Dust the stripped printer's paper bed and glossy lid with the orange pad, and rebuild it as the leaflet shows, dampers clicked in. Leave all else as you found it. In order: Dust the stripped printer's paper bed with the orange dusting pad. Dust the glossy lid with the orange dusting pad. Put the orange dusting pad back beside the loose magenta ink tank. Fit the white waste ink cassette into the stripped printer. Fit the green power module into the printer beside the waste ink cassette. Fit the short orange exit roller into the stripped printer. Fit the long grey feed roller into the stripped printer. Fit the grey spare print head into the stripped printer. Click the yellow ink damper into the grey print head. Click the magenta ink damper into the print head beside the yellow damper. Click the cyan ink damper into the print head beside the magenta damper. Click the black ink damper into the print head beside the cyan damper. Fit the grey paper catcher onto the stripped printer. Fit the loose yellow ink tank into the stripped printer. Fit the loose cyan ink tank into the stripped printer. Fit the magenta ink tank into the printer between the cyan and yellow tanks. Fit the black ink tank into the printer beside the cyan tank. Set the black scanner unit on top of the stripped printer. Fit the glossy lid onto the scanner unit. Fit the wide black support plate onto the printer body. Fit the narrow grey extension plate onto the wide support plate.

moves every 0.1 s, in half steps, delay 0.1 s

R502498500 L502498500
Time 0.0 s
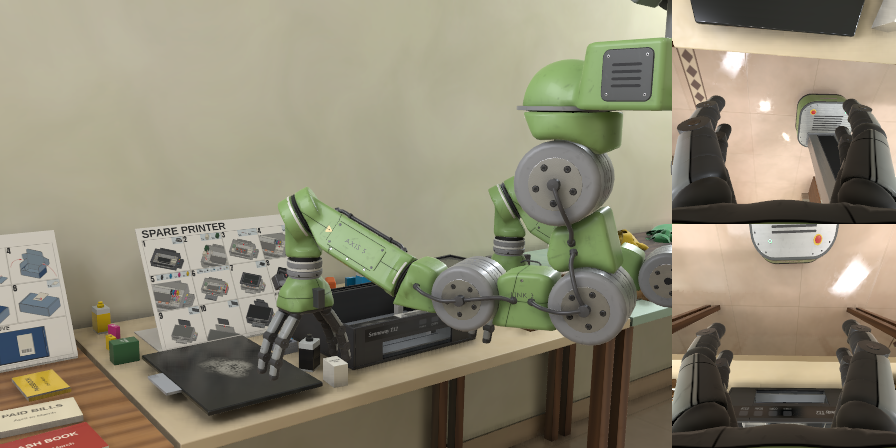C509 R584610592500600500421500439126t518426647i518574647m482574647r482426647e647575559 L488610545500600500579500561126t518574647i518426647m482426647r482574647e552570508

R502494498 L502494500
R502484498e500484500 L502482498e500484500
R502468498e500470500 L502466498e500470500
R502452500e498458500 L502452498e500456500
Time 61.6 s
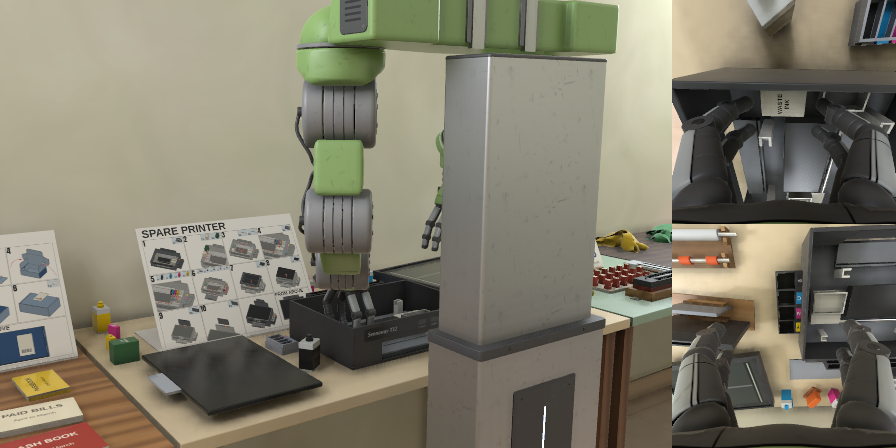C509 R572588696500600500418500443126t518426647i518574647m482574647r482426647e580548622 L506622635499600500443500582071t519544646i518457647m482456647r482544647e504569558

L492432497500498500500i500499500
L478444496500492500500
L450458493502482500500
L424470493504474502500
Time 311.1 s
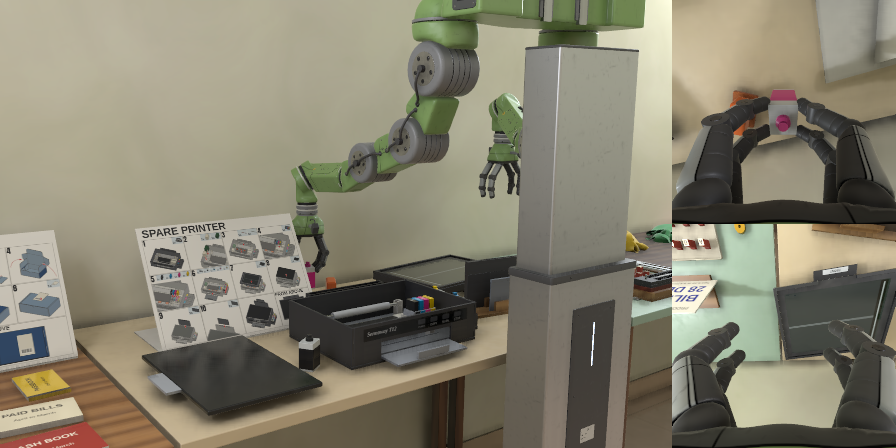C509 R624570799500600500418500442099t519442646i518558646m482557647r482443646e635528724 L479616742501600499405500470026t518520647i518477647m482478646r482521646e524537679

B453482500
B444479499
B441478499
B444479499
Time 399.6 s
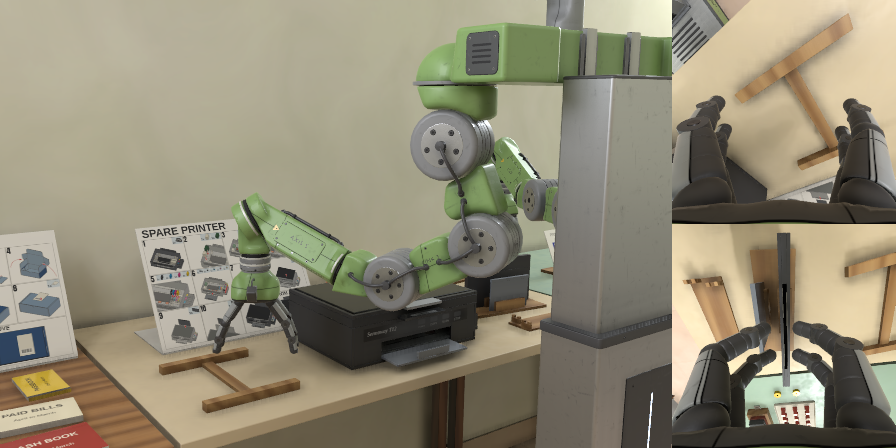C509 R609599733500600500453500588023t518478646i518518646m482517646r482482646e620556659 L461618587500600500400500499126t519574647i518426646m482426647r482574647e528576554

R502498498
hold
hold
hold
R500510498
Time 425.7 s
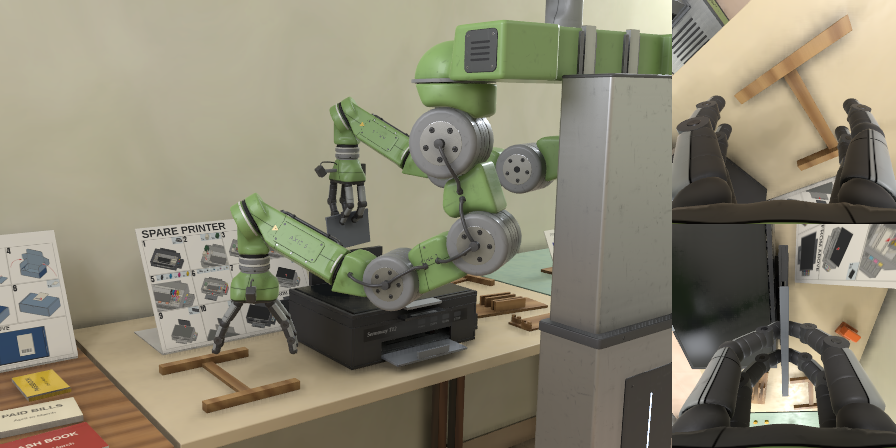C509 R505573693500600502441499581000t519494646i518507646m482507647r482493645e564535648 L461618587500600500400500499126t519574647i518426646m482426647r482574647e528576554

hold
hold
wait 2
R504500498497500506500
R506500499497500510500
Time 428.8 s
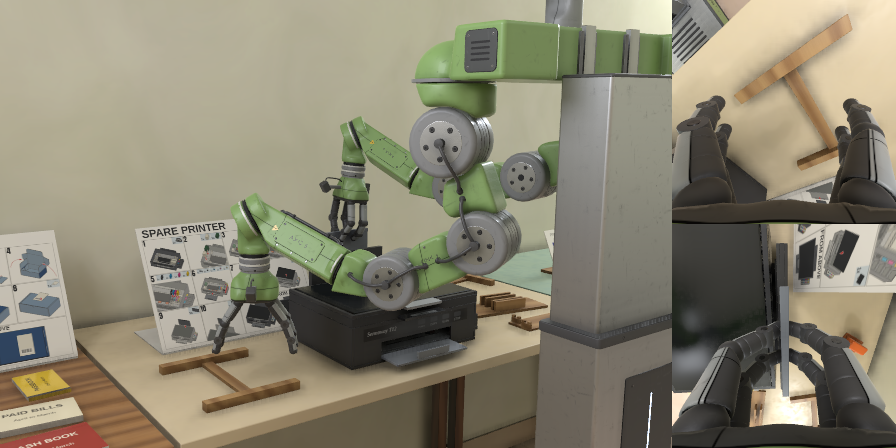C509 R505584693490599498442495581000t519494646i518507646m482507647r482494644e569547649 L461618587500600500400500499126t519574647i518426646m482426647r482574647e528576554

hold
Rt500513494i500481491m500477487r500521489
R504500498t500501500i500499500m500499500r500501500
Rt500499500i500501500m500501500r500499500
Rt500499500i500501500m500501500r500499500
Rt500498499i500501499m500501499r500499499
Rt500498499i500502499m500502499r500498499
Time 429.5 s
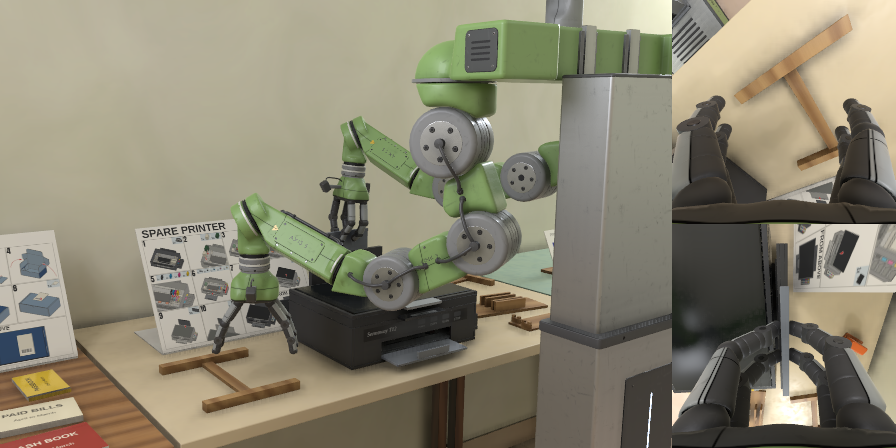C509 R505584693490599498442495581002t519492647i518510647m482509647r482491645e569547648 L461618587500600500400500499126t519574647i518426646m482426647r482574647e528576554

Rt500491499i500508499m500510499r500490500
Rt500491501i500509500m500510500r500487502
Rt500493501m500507500r500491502
Rr500498501
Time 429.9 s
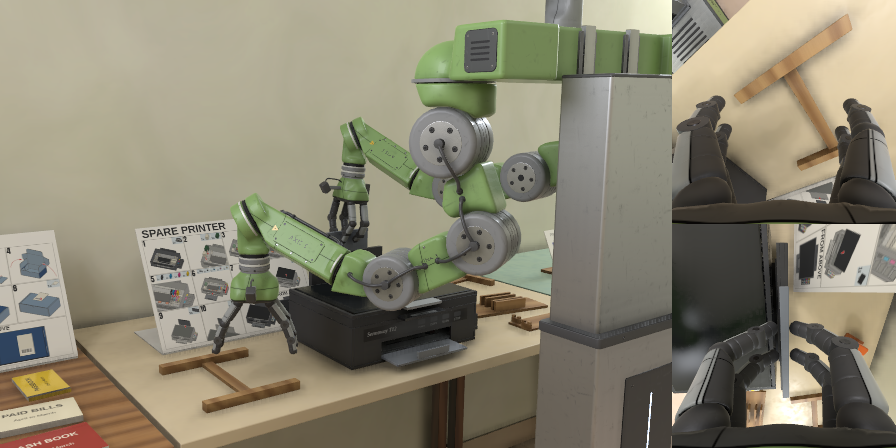C509 R505585693490599498442496581018t519483646i518517646m482518646r482481646e569547648 L461618587500600500400500499126t519574647i518426646m482426647r482574647e528576554

Ri500501500
hold
hold
R506486501t500496500i500504500m500504500r500496500
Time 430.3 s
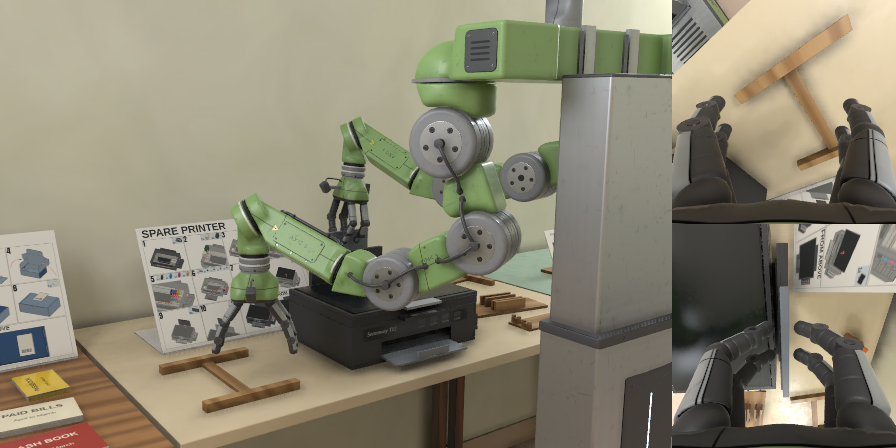C509 R505584693490599498442496581022t519481647i518519646m482519646r482481646e569547648 L461618587500600500400500499126t519574647i518426646m482426647r482574647e528576554

R506470499t500490500i500509500m500510500r500490501
R506450499t500485500i500514500m500514500r500485500
R508440499t500483500i500517500m500517500r500483500
R506446499t500483500i500518500m500518500r500482500
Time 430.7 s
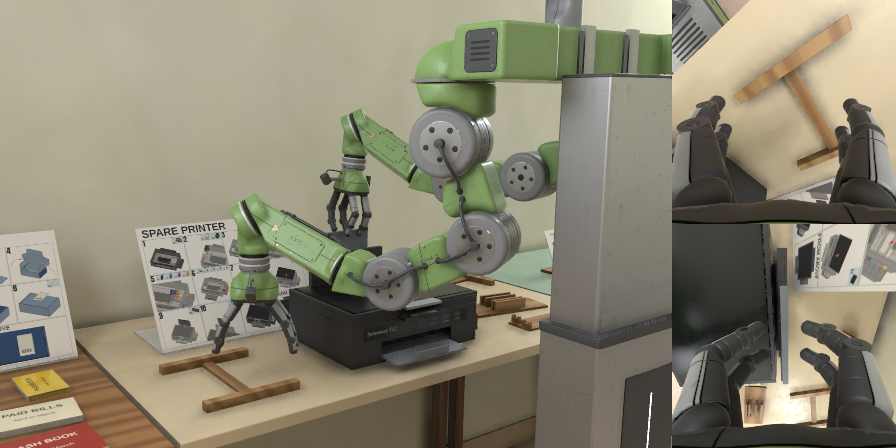C509 R505576693490599498442495581050t519466647i518532646m482532647r482467646e568543649 L461618587500600500400500499126t519574647i518426646m482426647r482574647e528576554

R506464499t500483500i500519500m500519500r500482500
R504480498t500483500i500519500m500519500r500481500
R504488500t500483500i500519500m500518500r500481500e502484500 Le498502502
R504494498t500483500i500518500m500518500r500482500e502488498 Le498504502
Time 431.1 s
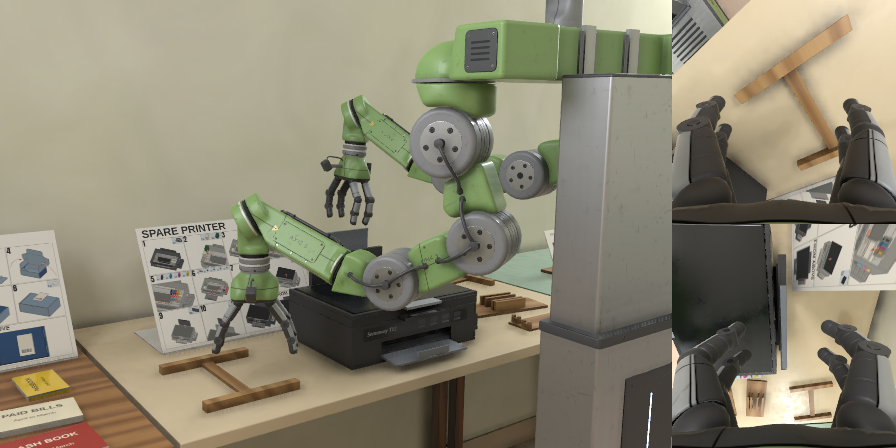C509 R506571693490599498442496581096t519444647i518556647m482556647r482444647e568539650 L461618587500600500400500499126t519574647i518426646m482426647r482574647e528576554

Rt500484500i500518500m500518500r500482500
Rt500491500
Rt500493499
hold
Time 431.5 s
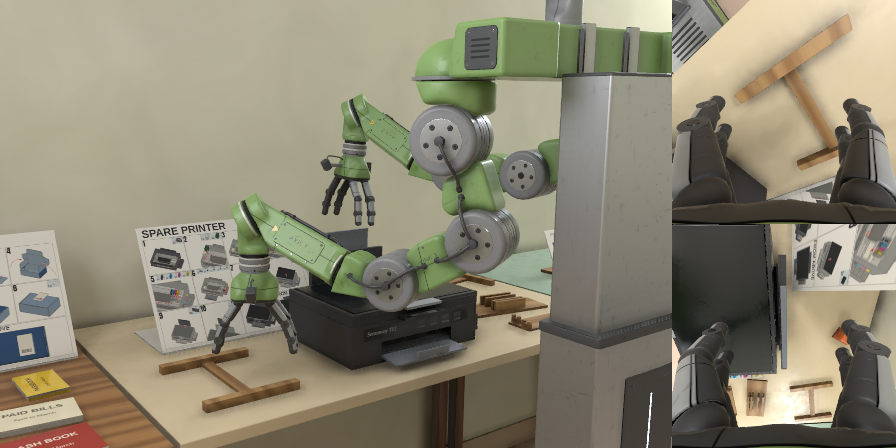C509 R506571693490599498442496581126t519429647i518573647m482573647r482427647e568538649 L461618587500600500400500499126t519574647i518426646m482426647r482574647e528577554

B496500500
B484500500
B467500500
B453499501
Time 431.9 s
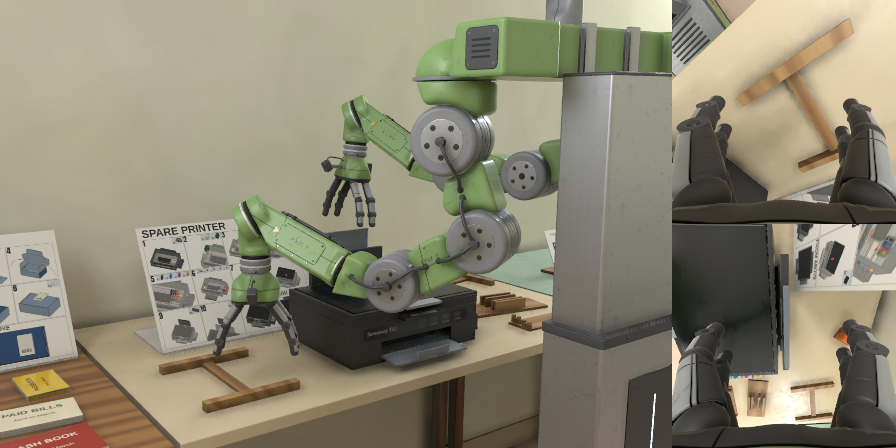C509 R508572690491600498442496581126t519425646i518574647m482574647r482426647e571538644 L463619584500600499400500499126t519574647i518426646m482426647r482574647e531576549

B445499501
B446500501
B454500500
B470500500
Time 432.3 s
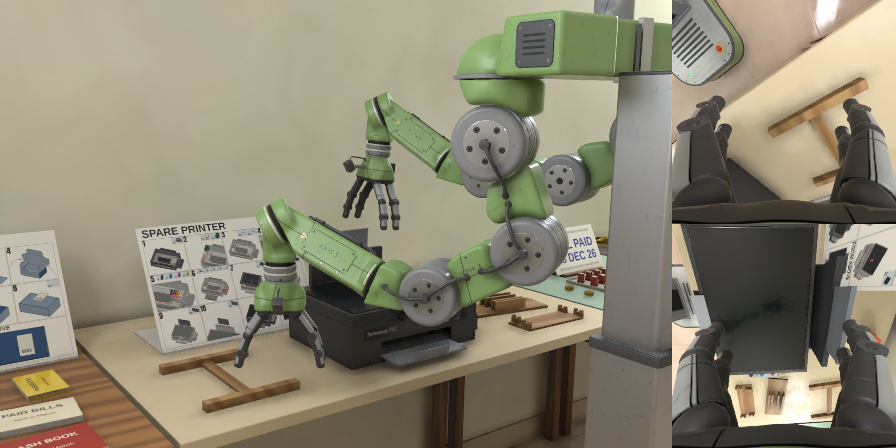C509 R522569669489599499442494581126t519425646i518574647m482574647r482426647e583538627 L478617563499600501400499498126t519574647i518426646m482426647r482574647e544576531

R493510515
hold
hold
hold
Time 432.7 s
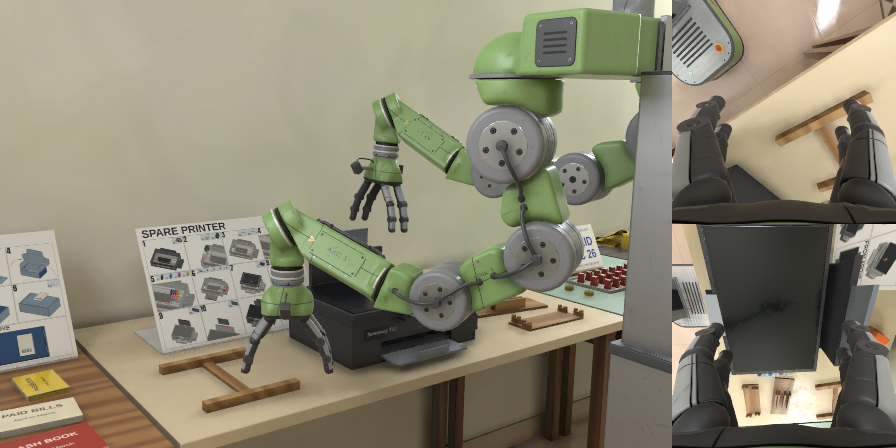C509 R523571668490599498442496581126t519425646i518574647m482574647r482426647e585538625 L478618562500600500400500499126t519574647i518426646m482426647r482574647e545576529

hold
hold
hold
hold
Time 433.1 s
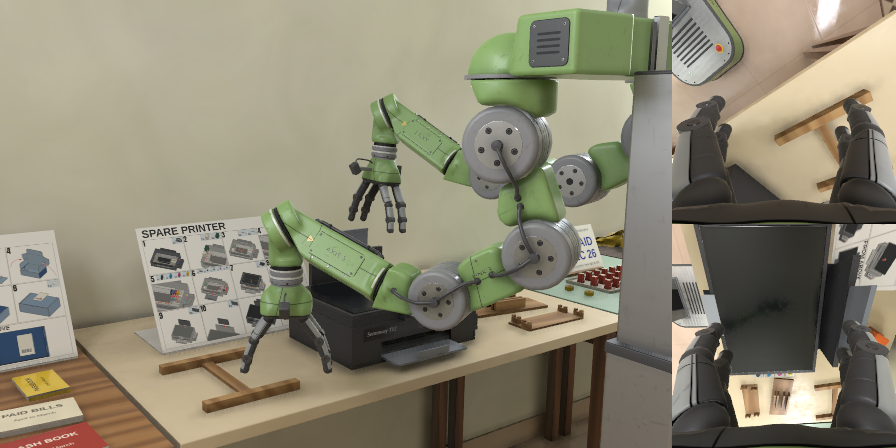C509 R523570668490599499442495581126t519425646i518574647m482574647r482426647e585538625 L479618562500600500400500498126t519574647i518426646m482426647r482574647e545576529

R502502504500500500500
hold
hold
hold
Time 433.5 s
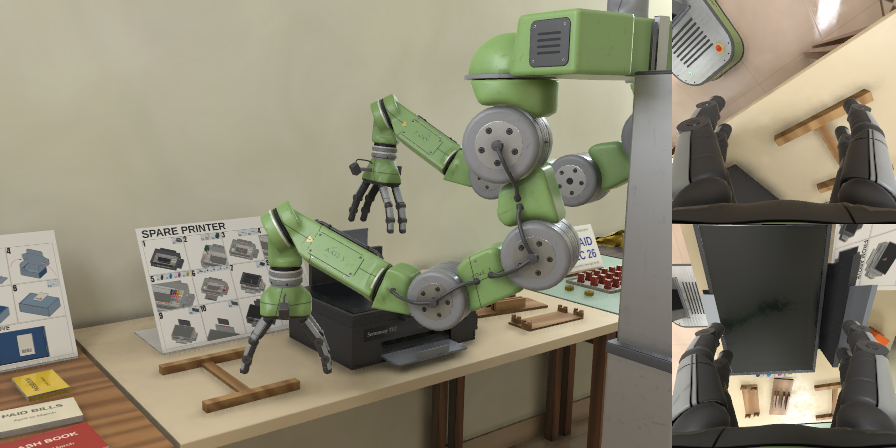C509 R523571669490599498442495581126t519425646i518574647m482574647r482426647e585538625 L478618563500600500400500499126t519574647i518426646m482426647r482574647e545576529

hold
hold
hold
hold
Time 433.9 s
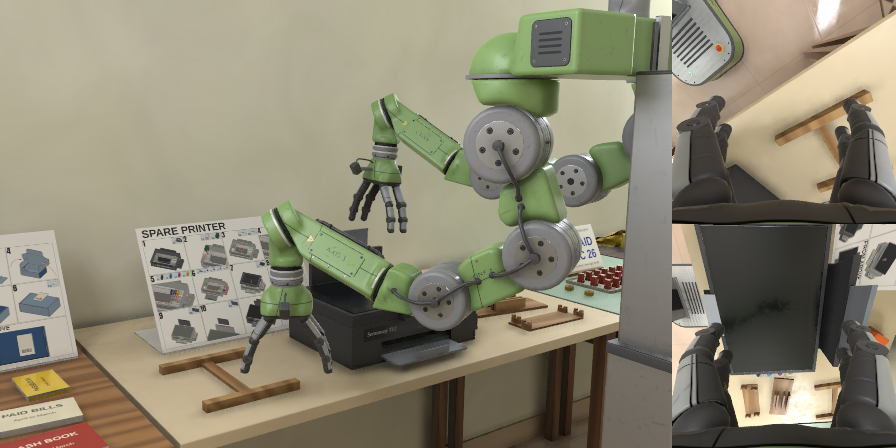C509 R523571668490599499442495581126t519425646i518574647m482574647r482426647e585538625 L478618562500600500400500499126t519574647i518426646m482426647r482574647e545576529

hold
hold
hold
hold
hold
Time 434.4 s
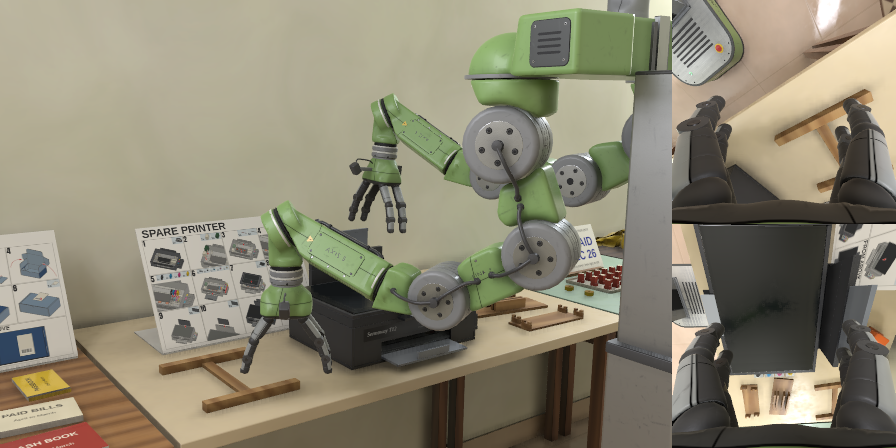C509 R523571668490599499442495581126t519425646i518574647m482574647r482426647e585538625 L478618562500600500400500499126t519574647i518426646m482426647r482574647e545576529

hold
hold
hold
hold
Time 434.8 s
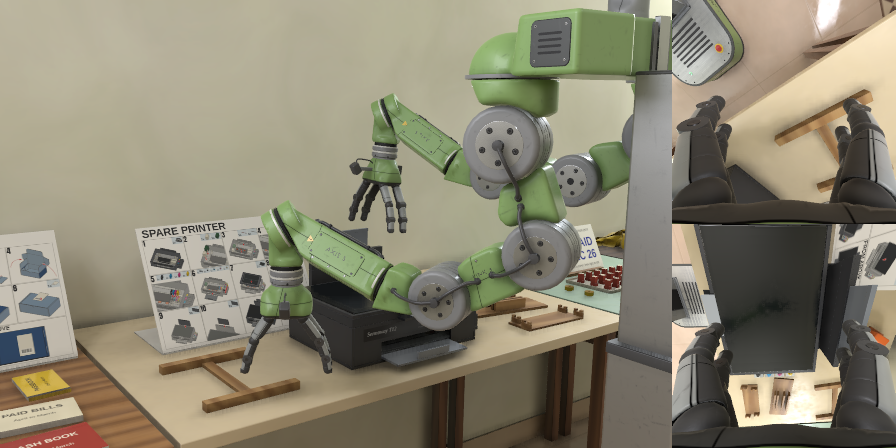C509 R523571668490599499442495581126t519425646i518574647m482574647r482426647e585538625 L478618562500600500400500499126t519574647i518426646m482426647r482574647e545576529

done
